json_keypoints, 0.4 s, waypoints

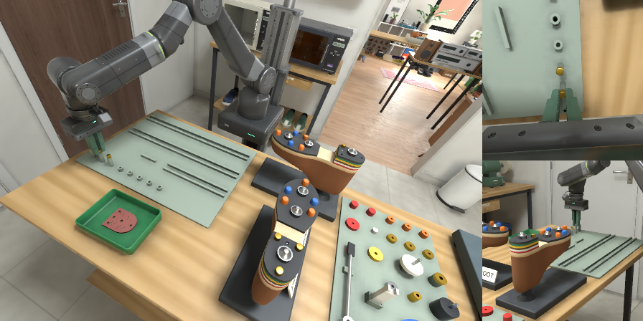R 670 -267 60, 0 0 -100, 100 0 0, 9. Base. Camera 982 286 541, -72 -22 -66, -42 89 15
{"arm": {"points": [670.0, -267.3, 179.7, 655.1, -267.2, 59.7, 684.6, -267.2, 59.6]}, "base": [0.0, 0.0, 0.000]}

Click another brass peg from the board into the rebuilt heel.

{"arm": {"points": [667.9, -260.6, 238.4, 657.7, -260.6, 118.4, 678.1, -260.5, 118.5]}, "base": [0.0, 0.1, 0.000]}
